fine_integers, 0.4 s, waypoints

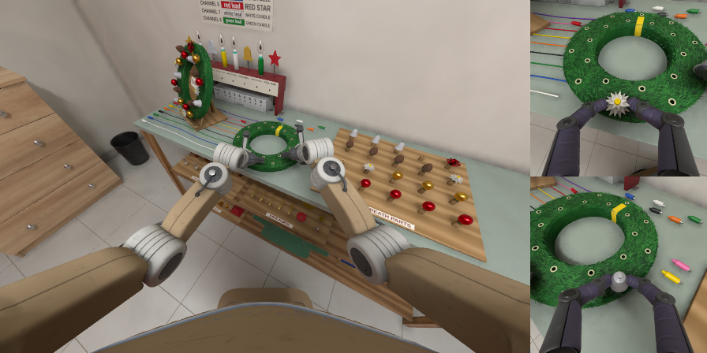R 622 -110 54, 71 13 -70, 18 -98 0, 15, tips 0 -15 145, 0 17 146. L 604 54 48, 70 -17 -69, -24 -97 0, 28, tips 0 21 145, 0 -23 145. Base. Head 0 50. Camera 95 0 542, 64 0 -77, 0 -100 0
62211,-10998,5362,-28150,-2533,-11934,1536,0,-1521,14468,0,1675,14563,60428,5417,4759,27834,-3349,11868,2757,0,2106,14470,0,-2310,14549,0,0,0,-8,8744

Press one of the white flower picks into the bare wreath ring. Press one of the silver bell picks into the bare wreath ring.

62307,-11122,5357,-28261,-2526,-11684,2248,0,-1977,14501,0,2082,14584,60524,5447,4896,27953,-3346,11616,3483,0,2574,14485,0,-2721,14570,-2,9,0,-3,8742
